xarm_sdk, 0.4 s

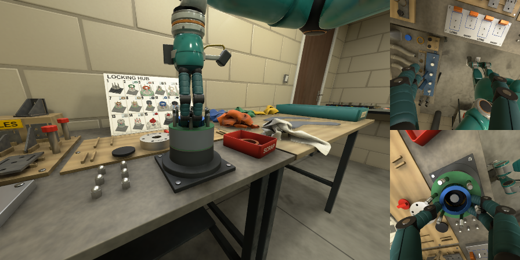R 407 -234 974, 10 -5 -99, -86 49 -11, 48, tips 0 -33 145, 12 35 146, -12 30 146. L 339 402 1263, 0 0 -100, 0 -100 0, 126, tips 0 75 145, 12 -74 147, -12 -74 147. Base. Head -40 15. Camera 175 -60 1018, 74 -62 -26, -64 -77 0
right.set_servo_cartesian([407.2, -234.0, 974.5, -173.8, 0.4, -119.6])
right.set_gripper_position(325)
right.move_thumb(0.0, -32.6, 145.3)
right.move_index(11.5, 35.4, 146.4)
right.move_middle(-11.5, 30.0, 146.3)
left.set_servo_cartesian([339.2, 402.2, 1263.0, -180.0, -0.2, 0.0])
left.set_gripper_position(850)
left.move_thumb(0.0, 75.1, 145.4)
left.move_index(11.5, -74.0, 146.6)
left.move_middle(-11.5, -74.0, 146.6)
base.move(0.0, 0.0, 0.0)
head.move(-40.0, 15.0)

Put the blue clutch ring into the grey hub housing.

right.set_servo_cartesian([410.9, -235.9, 969.8, -179.7, 0.0, -120.0])
right.set_gripper_position(225)
right.move_thumb(0.0, -10.3, 139.1)
right.move_index(11.5, 17.9, 143.2)
right.move_middle(-11.5, 13.6, 142.4)
left.set_servo_cartesian([339.0, 402.8, 1262.9, -180.0, -0.2, 0.0])
base.move(0.0, -0.1, 0.0)
